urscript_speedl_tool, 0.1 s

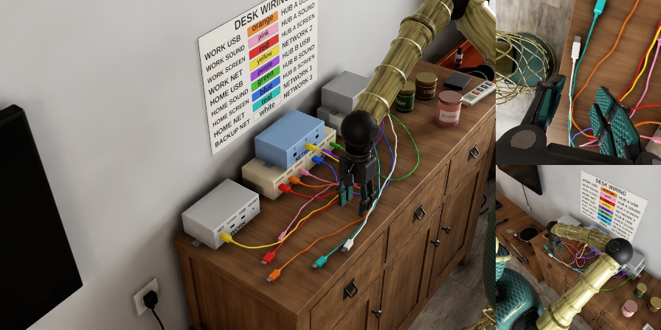R 215 1109 1236, 1 100 -1, -74 1 67, 50. Camera 1211, -4 62 79, 100 6 0

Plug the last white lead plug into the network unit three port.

speedl(in_tool([0.143, -0.057, 0.032, 0.04, 0.03, -0.58]), a=5)
rq_move(141)
